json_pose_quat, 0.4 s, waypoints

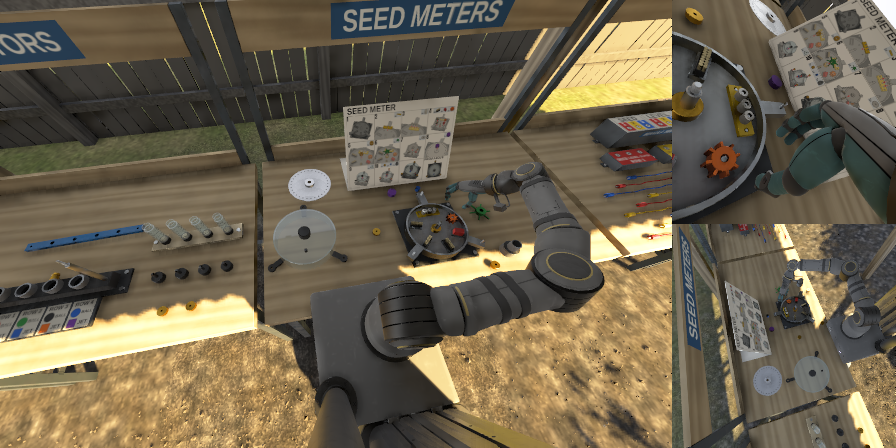R 403 -347 85, 3 1 -100, 78 62 3, 47, tips 13 10 104, 20 69 105, 5 70 105. Base. Head -10 58. Camera 7 145 701, 52 -9 -85, -17 -98 0
{"arm": {"position": [0.403, -0.347, 0.085], "rotation": [0.010, 0.436, 0.900, 0.009], "gripper": 0.047, "thumb": [0.013, 0.010, 0.104], "index": [0.020, 0.069, 0.105], "middle": [0.005, 0.070, 0.105]}, "base": [0.000, 0.000, 0.000], "head": [-0.174, 1.014]}

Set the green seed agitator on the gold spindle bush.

{"arm": {"position": [0.400, -0.462, 0.054], "rotation": [0.014, 0.706, 0.708, 0.009], "gripper": 0.048, "thumb": [0.013, 0.009, 0.104]}}
